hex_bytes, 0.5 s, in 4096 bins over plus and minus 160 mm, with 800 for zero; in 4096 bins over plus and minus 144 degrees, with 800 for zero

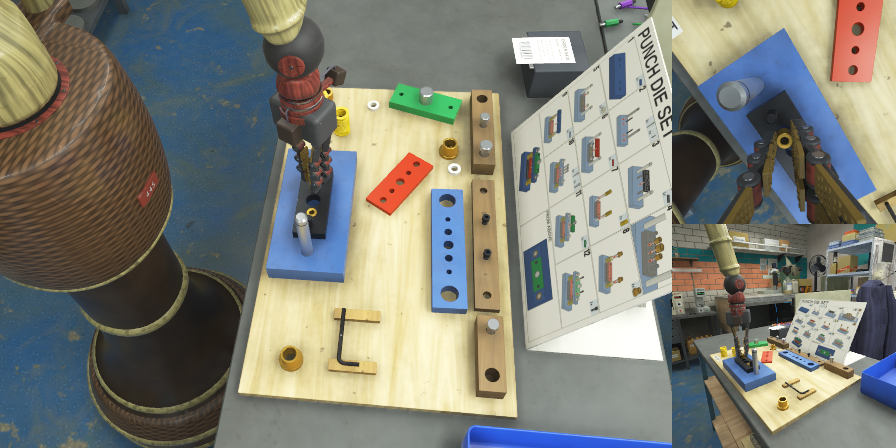R -84 807 627, 0 100 0, 81 0 -58, 15. Base. Camera 1774, -5 84 54, 100 5 0

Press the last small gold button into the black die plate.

7F67F289F800800800F12800800800
